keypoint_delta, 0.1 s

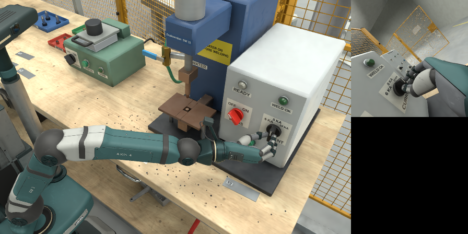R 260 604 566, 78 3 63, 63 -1 -78, 9, tips 16 35 124, 23 59 126, 4 59 127. Camera 1673, 0 68 74, 100 1 0

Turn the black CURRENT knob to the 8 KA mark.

R467495484501508500508502489t500495500i500504499m500504499
